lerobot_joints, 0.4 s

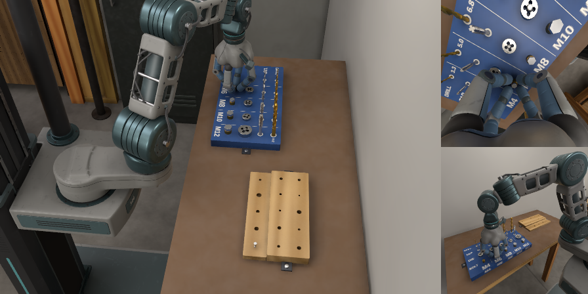R joints -8 -56 21 96 0 63 -101, 396 386 46, 0 0 -100, -97 24 0, 18, tips 0 -19 157, 18 0 157, 0 18 158, -19 0 157. Torso joints 545. Base. Camera 510 -789 980, -9 70 -71, 99 12 -2
{"j1.pos": -8.3, "j2.pos": -56.2, "j3.pos": 21.4, "j4.pos": 96.1, "j5.pos": -0.3, "j6.pos": 62.5, "j7.pos": -101.3, "grip.pos": 11, "thumb_x.pos": 0.0, "thumb_y.pos": -18.5, "thumb_z.pos": 157.0, "index_x.pos": 18.1, "index_y.pos": 0.0, "index_z.pos": 157.1, "middle_x.pos": 0.0, "middle_y.pos": 18.4, "middle_z.pos": 157.7, "ring_x.pos": -18.5, "ring_y.pos": 0.0, "ring_z.pos": 157.2, "t1.pos": 545.4, "forward.pos": 0.0, "left.pos": 0.0, "turn_left.pos": 0.0}

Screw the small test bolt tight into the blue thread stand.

{"j1.pos": -5.3, "j2.pos": -59.9, "j3.pos": 23.0, "j4.pos": 93.7, "j5.pos": -0.3, "j6.pos": 63.4, "j7.pos": -153.1, "grip.pos": 6, "thumb_x.pos": 0.0, "thumb_y.pos": -14.5, "thumb_z.pos": 157.0, "index_x.pos": 14.2, "index_y.pos": 0.0, "index_z.pos": 157.1, "middle_x.pos": 0.0, "middle_y.pos": 13.4, "middle_z.pos": 156.7, "ring_x.pos": -14.5, "ring_y.pos": 0.0, "ring_z.pos": 157.2, "t1.pos": 545.4, "forward.pos": 0.0, "left.pos": 0.0, "turn_left.pos": 0.0}
